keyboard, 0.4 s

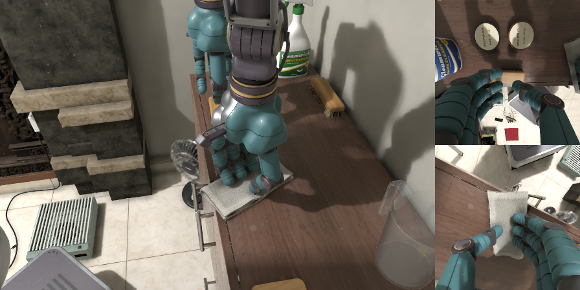R 48 596 548, -1 100 4, -58 -4 82, 24, tips 0 -27 232, 37 25 235, 0 25 235, -37 24 235. L -22 535 816, 0 100 1, 12 1 -99, 24, tips 0 27 232, 37 -25 234, 0 -25 234, -37 -25 234. Camera 631, -2 67 74, 100 4 0

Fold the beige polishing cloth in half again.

R> a4 s1 e15 L> x1
